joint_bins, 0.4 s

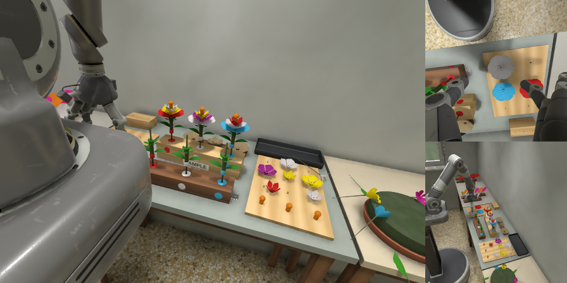R joints -13 35 23 121 -35 33 -33, 442 251 141, 1 1 -100, 17 98 1, 112, tips 0 -72 177, 30 124 158, 0 64 178, -30 124 158. Torso joints 840. Base. Camera -23 -204 451, 85 20 -49, 27 -96 8

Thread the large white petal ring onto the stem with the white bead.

115 154 120 117 115 114 128 175 128 132 128 128 127 128 128 127 128 128 128 127 128 128 128 128
